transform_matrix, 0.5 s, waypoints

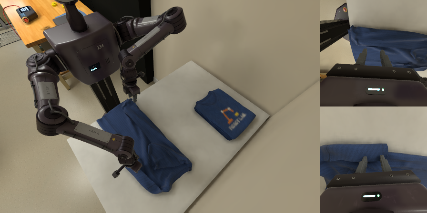R 592 -164 43, 0 0 -100, -98 -22 0, 38. L 293 63 182, 0 -9 -100, 100 1 0, 39. Base. Camera 819 -166 942, -41 35 -84, 65 76 0
right matrix: 0.218 -0.976 -0.002 0.592 -0.976 -0.218 -0.001 -0.164 0.001 0.002 -1.000 0.043; gripper: 0.038
left matrix: -0.005 1.000 0.002 0.293 0.996 0.005 -0.090 0.063 -0.090 0.001 -0.996 0.182; gripper: 0.039
base: 0.000 0.000 0.000

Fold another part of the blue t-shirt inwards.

right matrix: 0.196 -0.981 -0.001 0.592 -0.981 -0.196 -0.003 -0.164 0.003 0.001 -1.000 0.021
